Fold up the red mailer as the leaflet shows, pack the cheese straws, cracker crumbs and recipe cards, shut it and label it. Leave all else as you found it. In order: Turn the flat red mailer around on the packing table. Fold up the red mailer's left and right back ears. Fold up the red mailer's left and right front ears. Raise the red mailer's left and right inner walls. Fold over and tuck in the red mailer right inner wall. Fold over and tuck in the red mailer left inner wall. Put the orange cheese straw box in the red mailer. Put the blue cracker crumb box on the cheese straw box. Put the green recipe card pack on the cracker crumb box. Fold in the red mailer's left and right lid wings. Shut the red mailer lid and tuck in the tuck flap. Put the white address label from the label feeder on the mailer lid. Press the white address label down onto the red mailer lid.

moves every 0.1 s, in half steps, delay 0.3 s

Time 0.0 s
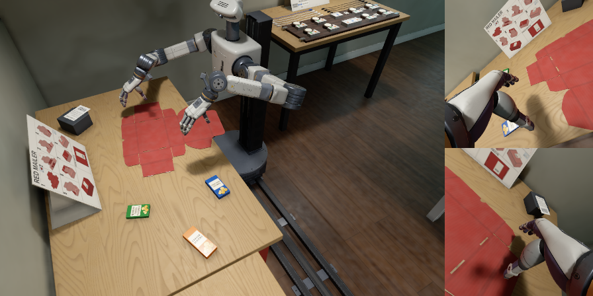C545 R379737581500600500411500454096t515488623i521606624m504606625r487607622l472604602e400721670 L468708497500600501589500546096t515512623i521394624m504394625r487393622l472396602e569683511

hold
R500496500 L500496500
R500484500e500484500 L500484500e500484500
R500466500e500466500 L500466500e500466500
R500450500e500452500 L500450500e500452500
R500444500e499448499 L500444500e500444503
R500448500e499452499 L500448500e500446503
R500456500e500458500 L500456500e500454500
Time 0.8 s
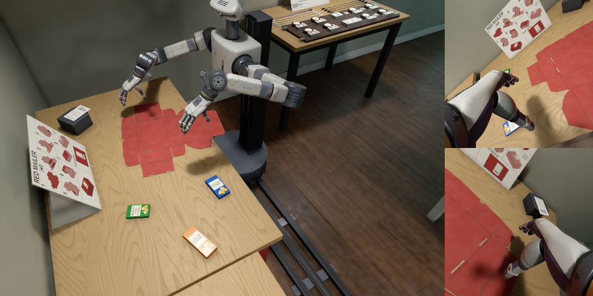C545 R379734581500600500411500454096t515488623i521606624m504606625r487607622l472604602e400718670 L468705497500600501589500546096t515512623i521394624m504394625r487393622l472396602e569679511

R500458500e500458500 L500458500e500458500
R500460500e500460500 L500460500e500460500
R500462500e500462500 L500462500e500462500
R500462500e500462500 L500462500e500462500
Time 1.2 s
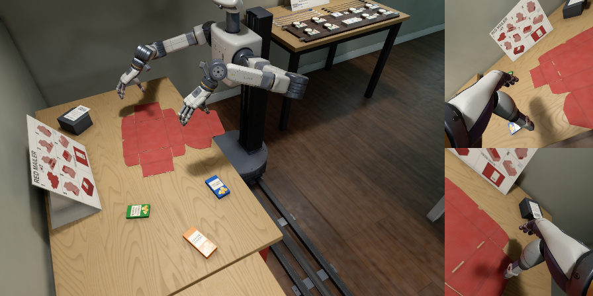C545 R379724581500600500411500454096t515488623i521606624m504606625r487607622l472604602e399708670 L468695497500600500589500546096t515512623i521394624m504394625r487393622l472396602e569669511

R500466500e501464501 L500466500e500466497
R500478500e502470504 L500476500e501478496
L500490500
hold
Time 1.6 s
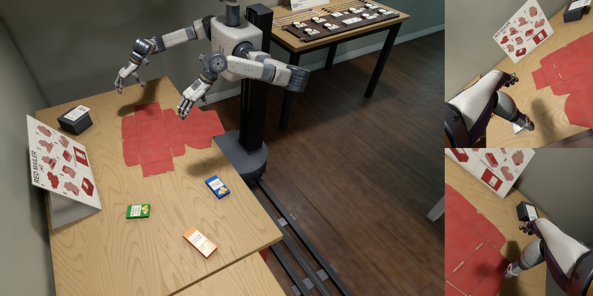C545 R379715581500600500411500454096t515488623i521606624m504606625r487607622l472604602e399700670 L468686497500600500589500546096t515512623i521394624m504394625r487393622l472396602e569661511

hold
hold
hold
hold
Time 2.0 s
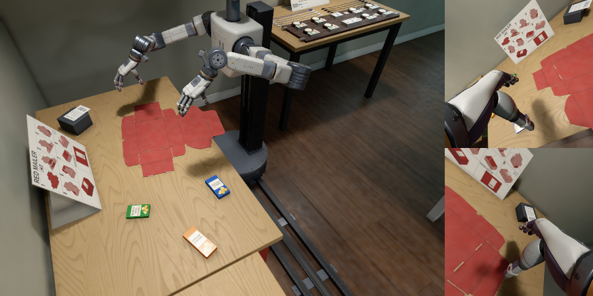C545 R379713581500600500411500454096t515488623i521606624m504606625r487607622l472604602e400696670 L468684497500600501589500546096t515512623i521394624m504394625r487393622l472396602e569658511

L500502500
L497514500503504500500
L494528500504510501500
L492546503507514504500e495550490
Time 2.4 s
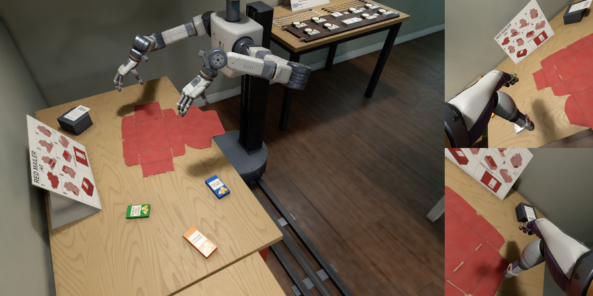C545 R379713581500600500411500454096t515488623i521606624m504606625r487607622l472604602e400696670 L468684497500600500589500546096t515512623i521394624m504394625r487393622l472396602e569658511

L483562509510520504500
L473574521512528505500e487578485
L461584534512534508500e472596483
L446588551512540511500e457606485
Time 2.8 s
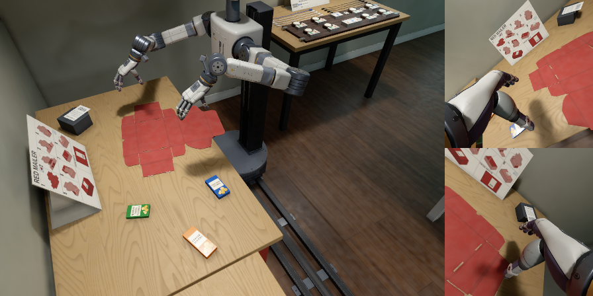C545 R379713581500600500411500454096t515488623i521606624m504606625r487607622l472604602e400696670 L467690498499600504592500540096t515512623i521394624m504394625r487393622l472396602e569664509

L432586571510546512500e446604488
L419582591509552514500e427600491
L412574612506556517500e418594495
L408562627504558520500e407586501
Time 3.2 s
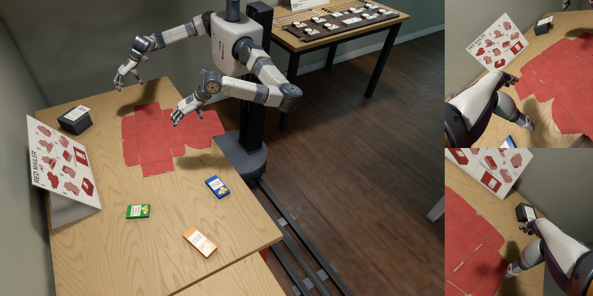C545 R379713581500600500411500454096t515488623i521606624m504606625r487607622l472604602e400696670 L458707506495599513599503515096t515512623i521394624m504394625r487393622l472396602e564682507

L412548639501558523500e401574507
L417534644498558523500e399560510
L429524643495556523500e400548515
L442514634497550521500e409534517
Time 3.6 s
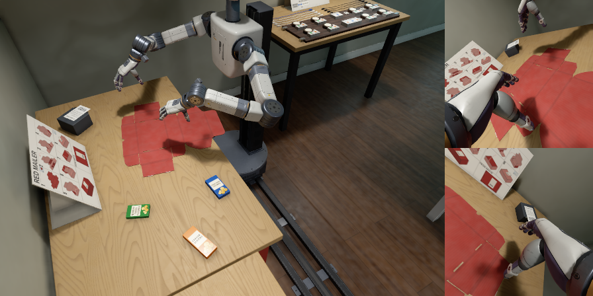C545 R379713581500600500411500454096t515488623i521606624m504606625r487607622l472604602e400696670 L440721529490598520596514476096t515512623i521394624m504394625r487393622l472396602e547701506

L455506621495544520500e419524518
L466502599495536517500e434516516
L478500575496526513500e450510514
L488500546499516507500e471506508
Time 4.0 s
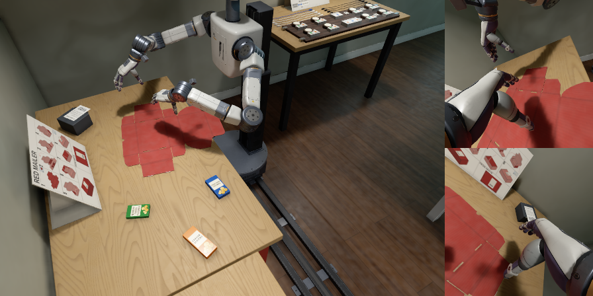C545 R378713581500600500411500454096t515488623i521606624m504606625r487607622l472604602e400696670 L426725558484596522577526442096t515512623i521394624m504394625r487393622l472396602e527711508

L495500523
hold
hold
R478504521496490504500
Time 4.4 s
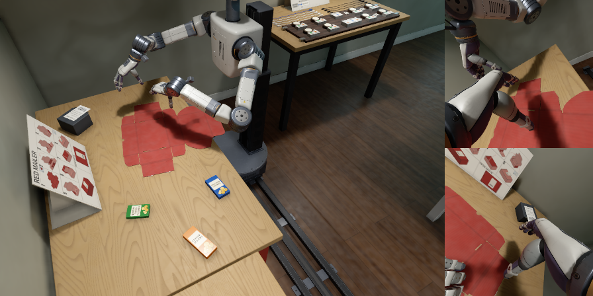C545 R379713581500600500411500454096t515488623i521606624m504606625r487607622l472604602e400696670 L421726572480595522564530429096t515512623i521394624m504394625r487393622l472396602e516713511

R455512543492480509500
R431520570486470512500
R419526583484464515500
R409528591481460518500
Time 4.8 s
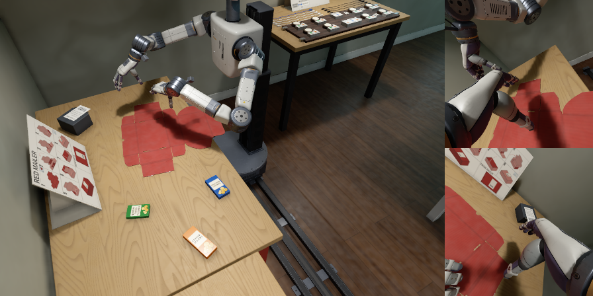C545 R376713583498600498413497450096t515488623i521606624m504606625r487607622l472604602e399697672 L422726571480595523564530430096t515512623i521394624m504394625r487393622l472396602e516714511

R409528591481458518500
R411526589481458518500
R412526588482460516500
R424522574484468515500
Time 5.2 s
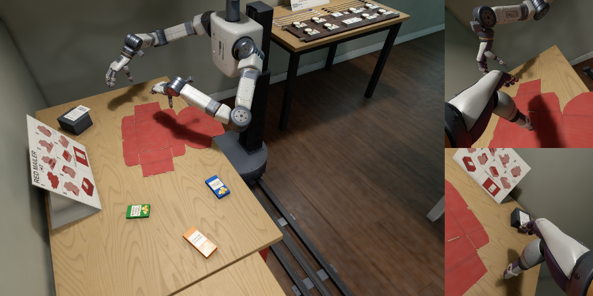C545 R359718599489598486429483431096t515488623i521606624m504606625r487607622l472604602e401702696 L421726572480595523564530430096t515512623i521394624m504394625r487393622l472396602e516714511

R439516558486476512500
R459512539492482509500e508500521
R471508525495486506500e503498511
R486504512
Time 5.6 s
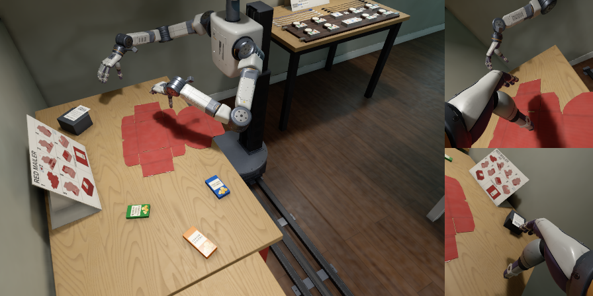C545 R343723615485595471451468419096t515488623i521606624m504606625r487607622l472604602e406704714 L421726572480595523564530430096t515512623i521394624m504394625r487393622l472396602e516714511

R496502504499498501500
hold
hold
hold
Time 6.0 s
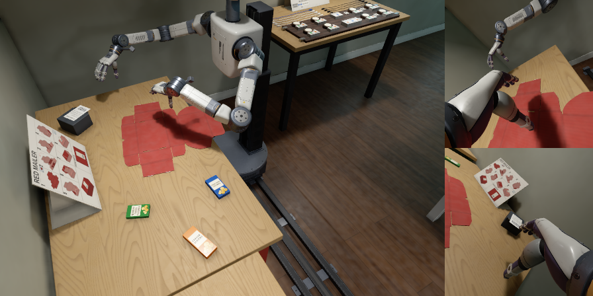C545 R338724619484593467459463417096t515488623i521606624m504606625r487607622l472604602e407705716 L421726572480595523564530430096t515512623i521394624m504394625r487393622l472396602e516714511

B500503500
B500513500
B500527500
B500540501
B500551501
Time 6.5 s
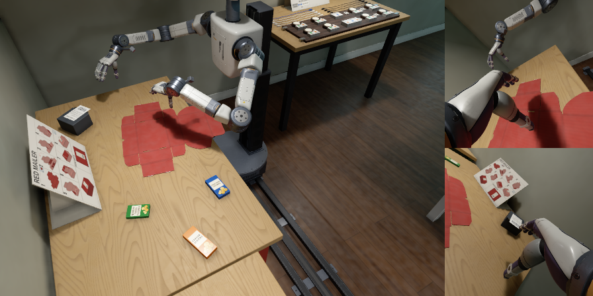C545 R338724619484593467459463417096t515488623i521606624m504606625r487607622l472604602e407705716 L422726572480595523564530430096t515512623i521394624m504394625r487393622l472396602e516714511

R503498494 B500557501
B500560501
B500559501
B500555500
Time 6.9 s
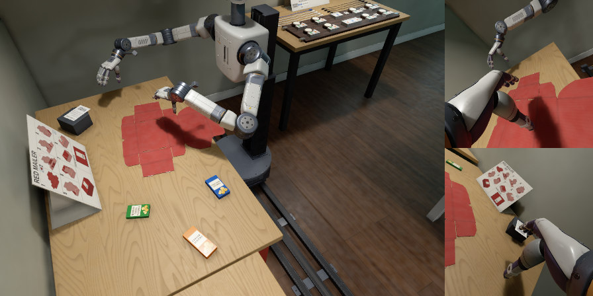C545 R345724605484593466459463417096t515488623i521606624m504606625r487607622l472604602e414705702 L429726557480595523564530430096t515512623i521394624m504394625r487393622l472396602e523714497

B500547500
B500536501
B500523501
B500510500
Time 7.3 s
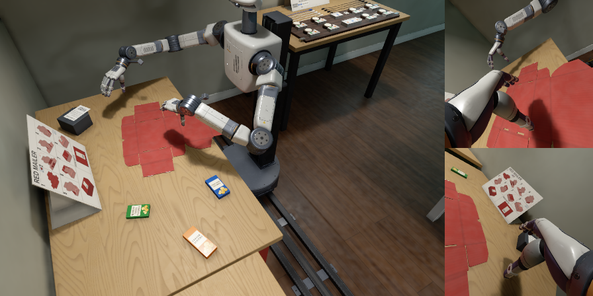C545 R358724581484593467459463417096t515488623i521606624m504606625r487607622l472604602e426705679 L441726534480595523565530430096t515512623i521394624m504394625r487393622l472396602e535714474

hold
hold
hold
hold
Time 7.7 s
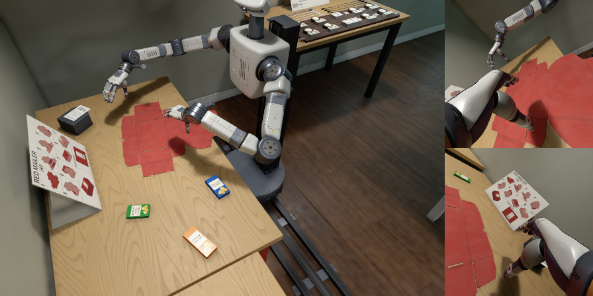C545 R363724570484593467459463417096t515488623i521606624m504606625r487607622l472604602e431705668 L447726523480595523565531430096t515512623i521394624m504394625r487393622l472396602e541714464

hold
hold
hold
E499501
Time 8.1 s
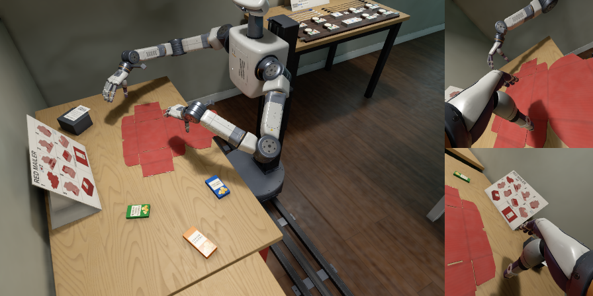C545 R362724571484593467459463417096t515488623i521606624m504606625r487607622l472604602e431705669 L446726524480595523565530430096t515512623i521394624m504394625r487393622l472396602e541714464

E485510
E462525
E443537
E442538
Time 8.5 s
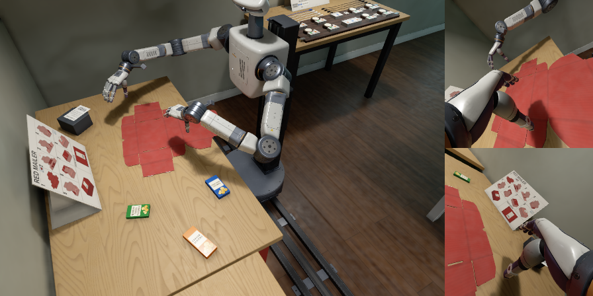C545 R363724571484593467459463417096t515488623i521606624m504606625r487607622l472604602e431705669 L446726524480595523565530430096t515512623i521394624m504394625r487393622l472396602e541714464

E460526
hold
hold
hold
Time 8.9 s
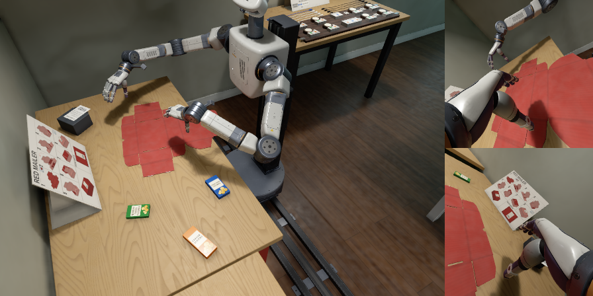C545 R363724571484593467459463417096t515488623i521606624m504606625r487607622l472604602e431705669 L446726524480595523565530430096t515512623i521394624m504394625r487393622l472396602e541714464

hold
hold
hold
R499526502 L497526501
R498556504 L495556502
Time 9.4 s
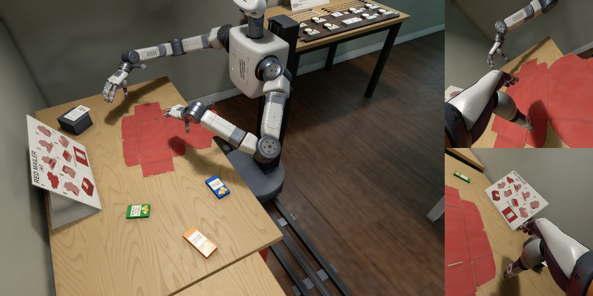C545 R363724571484593467459463417096t515488623i521606624m504606625r487607622l472604602e431705669 L446726524480595523565530430096t515512623i521394624m504394625r487393622l472396602e541714464

R498588504 L492588503
R496602503 L492600503
R499600502 L496598503
R499584502 L500584500499500502500
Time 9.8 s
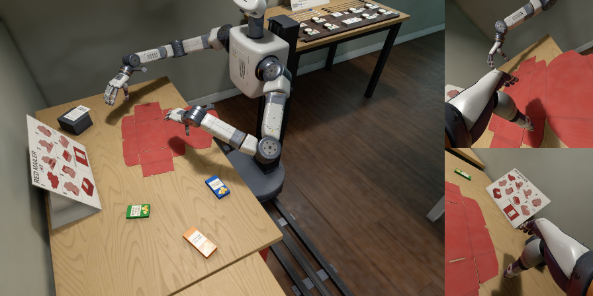C545 R362731572484593467459463417096t515488623i521606624m504606625r487607622l472604602e432707669 L446733524480595523565530430096t515512623i521394624m504394625r487393622l472396602e542716465

R500556500 L500558500
R500530500 L500532500
R500514500 L500514500
R500510500 L500508500
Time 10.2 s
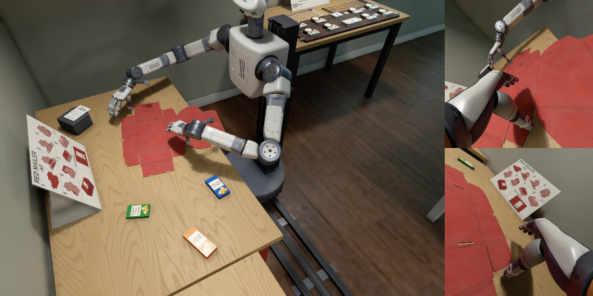C545 R362750572484593467459463417096t515488623i521606624m504606625r487607622l472604602e435714667 L445751524480595523564531430096t515512623i521394624m504394625r487393622l472396602e545723469

L500504500
hold
hold
hold
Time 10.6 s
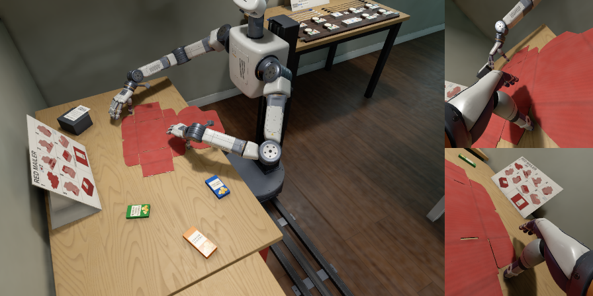C545 R362753572484593466459463417096t515488623i521606624m504606625r487607622l472604602e436716666 L445754524479595522564531430096t515512623i521394624m504394625r487393622l472396602e545725470

R507502495500498500500 L493504514502502501500
R516502490500496500500 L484504530502506501500
R518502487500496500500 L482504535502508501500
R515502492500496500500 L483502527t501497501
R518502505500496500500 L483502507502500501500
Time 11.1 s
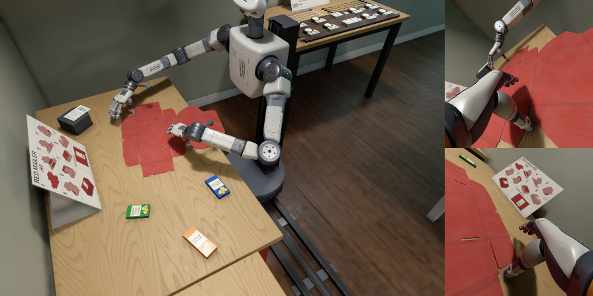C545 R363753571484593467460463416096t515488623i521606624m504606625r487607622l472604602e436716666 L444754526479595523564530429096t515515622i521394624m504394625r487393622l472396602e545725470

R526502520501494498500 L480502487504494502500t501495502
R539502534501492498500t502499500e516488547 L471502469504488502500t500494502
R551502545501492498500 L459502458503484504500t498494502
R569502549503488499500t503499500 L446502452503480504500t496495502
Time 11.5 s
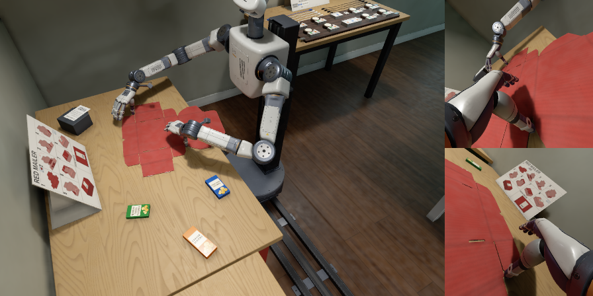C545 R367753571485593467462463415096t514488623i521606624m504606625r487607622l472604602e436717667 L441754530480595523562530428096t517516622i521394624m504394625r487393622l472396602e539726472

R582504550504484497500 L439504448503478504500
R593504546504482497500t504500500 L432504449503478504500t495495501
R597504539504480497500 L430504452503480504500
R600504529504478497500t504501501 L430504461502482505500t495495501
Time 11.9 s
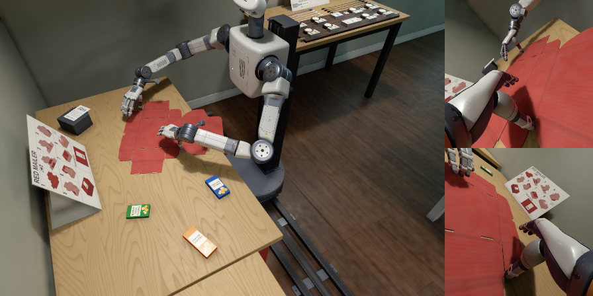C545 R378753580488594467468465412096t513487623i521606624m504606625r487607622l472604602e441714679 L432753522477595522570532436096t518513623i521394624m504394625r487393622l472396602e537726472

R602504521504478497500 L430504466502482505500t495495501
R604504513504476497500 L431504473502484505500
R605506505504476497500 L432504478502486505500e455494517
R606506499505474498500e511478522 L433504486502486505500
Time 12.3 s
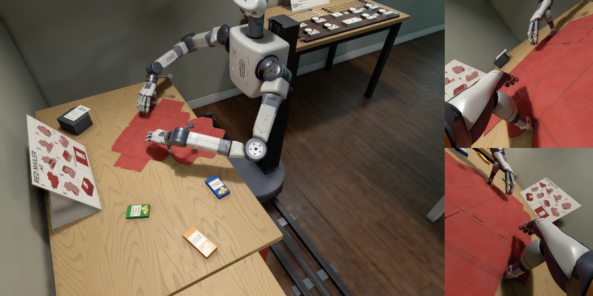C545 R398753588493595469481468407096t515487623i521606624m504606625r487607622l472604602e448709692 L419753513472594520577534447096t516512623i521394624m504394625r487393622l472396602e530726475

R606504492505472498500e506484514 L436504489502488505500
R605504485504468497500e503496504 L437504495503490506500
R601504480501468498500 L440504498503490506500
R591504477501470498500t501501500 L447504502503492508500t499497500
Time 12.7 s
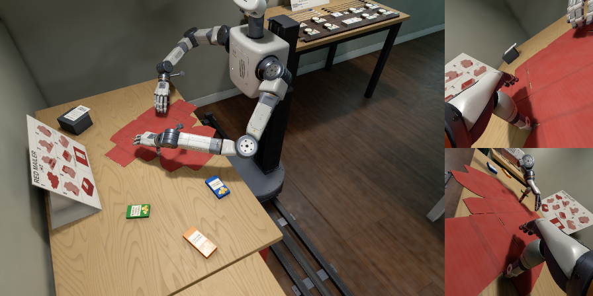C545 R420754589499596472497472404096t516488623i521606624m504606625r487607622l472604602e452704699 L406753509469593518582536455096t514511623i521394624m504394625r487393622l472396602e521724478

R576502479503472499500t500501500 L457504505503494508500t500497500
R555500481502478501500 L469504504
R537500485500486500500 L478504504502496505500t501496501
R518502491498492499500t499500500 L487504504t502497501
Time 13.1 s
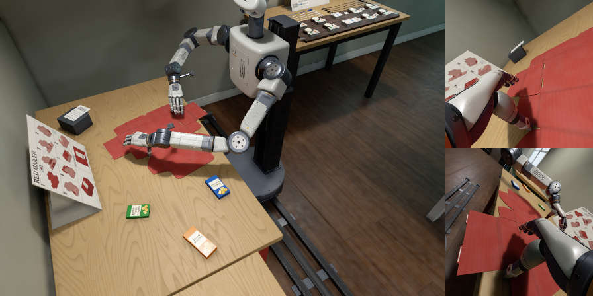C545 R440754585505596474518473405096t517488623i521606624m504606625r487607622l472604602e453704699 L395752509465592517583539460096t513512622i521394624m504394625r487393622l472396602e513723483

R509500496 L492504503
R504500502501500498500t499500500 L489504494503498504500
R501496507501502498500 L485500485504496505500t503497501
R500484509500504500500 L484486483503494504500
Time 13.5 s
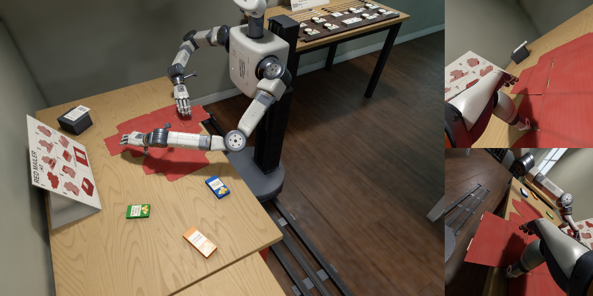C545 R447754583507596474527474407096t516488623i521606624m504606625r487607622l472604602e452707696 L391752510463591517583541462096t513511623i521394624m504394625r487393622l472396602e510723486

R497466505 L490470488
R480448494497506501500 L504448500501500503500t499502500
R459440483497510501500 L523442512499504502500t499504500
R431454469496518500500 L543456525498510499500
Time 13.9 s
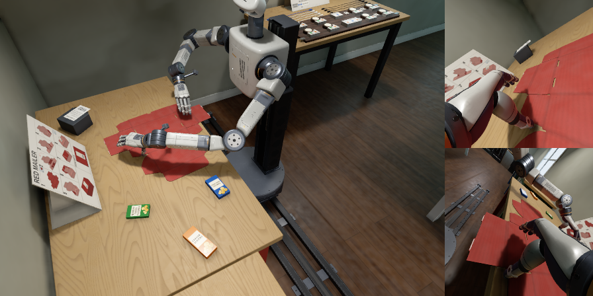C545 R447752584507596475525474407096t515488623i521606624m504606625r487607622l472604602e452706697 L388750507461590517583543465096t516508623i521394624m504394625r487393622l472396602e508722486

R411478458493522501500 L559482538497516496500
R402494454490524502500 L567500544497518496500
R400498455492524503500 L571502546497518496500
R401498456492524503500 L571502546498518495500
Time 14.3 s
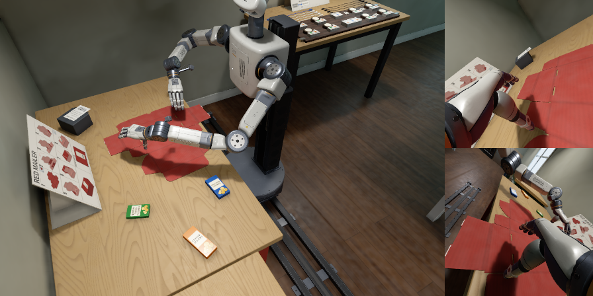C545 R437742580504596472517471406096t515488623i521606624m504606625r487607622l472604602e450704696 L395741511461590518582543461096t515512623i521394624m504394625r487393622l472396602e511720482

R401498453492526503500 L571502546498520495500
R401498453492526503500e472520449 L571504546498520495500e538502479
R401496453492526503500 L572504544497520496500
R401496456492524503500 L572502544497518496500
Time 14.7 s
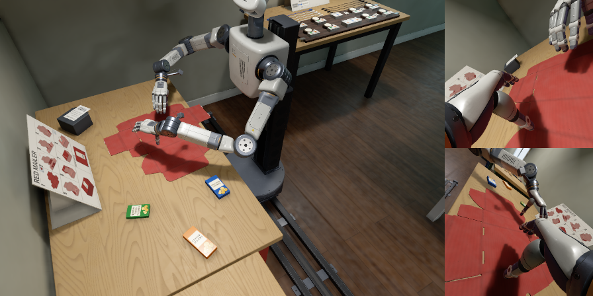C545 R417742571499594466501466406096t515488623i521606624m504606625r487607622l472604602e445711687 L409741520466592520577539450096t515512623i521394624m504394625r487393622l472396602e520723478

R401496453492526503500 L573502547498518495500
R402498454492526503500 L571502546498518495500
R401498453492526503500 L569502545498520495500
R400498455491526504500 L571502546497520496500
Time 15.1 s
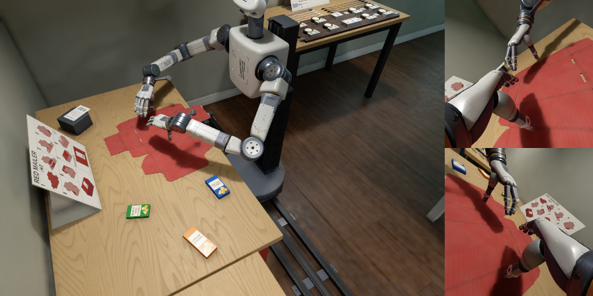C545 R397741561492592462486461409096t515488623i521606624m504606625r487607622l472604602e439715676 L424742529471593522571536440096t515512623i521394624m504394625r487393622l472396602e527724474

R401498453491526504500 L571502546496518495500
R401498453492524503500 L571502546497518496500
R399496452492524503500 L571502546498518495500
R399498452492526503500 L572508544498520495500
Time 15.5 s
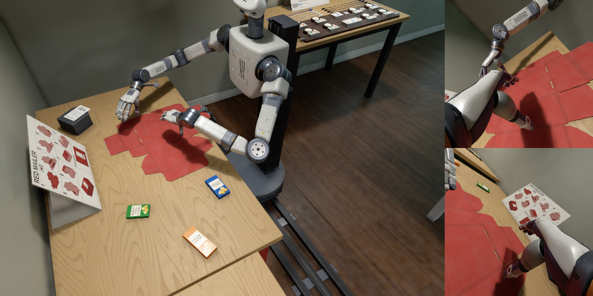C545 R377740552483589459471455415096t515488623i521606624m504606625r487607622l472604602e435718662 L438742538477594524563533430096t515512623i521394624m504394625r487393622l472396602e533724472

R404504455492526503500 L566514541497518496500
R427518467494520503500 L548526529497512496500
R454534480496512503500 L525534517499506497500
R480538492499506502500 L508532506
